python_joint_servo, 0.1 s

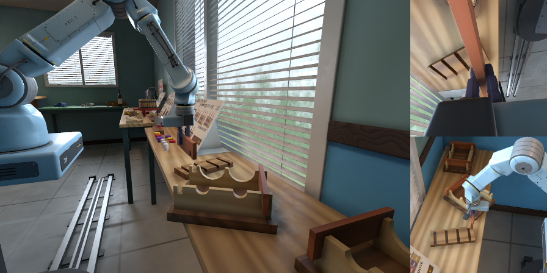R joints -5 43 -18 109 15 37 49, 547 -69 863, 0 1 -100, -100 -3 0, 11. Torso joints 531. Camera 376 -738 1025, 33 92 -21, 94 -34 0
arm.servo_j([-0.090, 0.756, -0.323, 1.897, 0.267, 0.651, 0.854])
arm.gripper.move(0.011)
torso.move(0.531)

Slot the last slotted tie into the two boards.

arm.servo_j([-0.041, 0.758, -0.355, 1.885, 0.272, 0.676, 0.924])
arm.gripper.move(0.000)
torso.move(0.530)
